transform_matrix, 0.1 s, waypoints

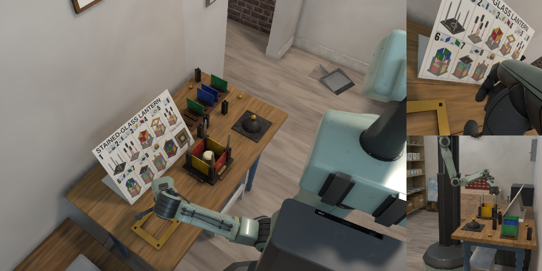R 77 508 133, 7 -1 -100, 78 63 5, 22, tips 22 28 129, 23 85 130, 8 53 89, -13 48 80. Base. Camera -389 135 1285, 56 25 -79, 42 -91 1
matrix: -0.626 0.776 0.072 0.077 0.778 0.628 -0.010 0.508 -0.053 0.050 -0.997 0.133; gripper: 0.022; thumb: 0.022 0.028 0.129; index: 0.023 0.085 0.130; middle: 0.008 0.053 0.089; ring: -0.013 0.048 0.080
base: 0.000 0.000 0.000

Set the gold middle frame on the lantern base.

matrix: -0.557 0.827 0.073 0.077 0.828 0.560 -0.017 0.508 -0.054 0.051 -0.997 0.126; gripper: 0.021; thumb: 0.022 0.028 0.128; index: 0.022 0.084 0.129; middle: 0.008 0.053 0.090
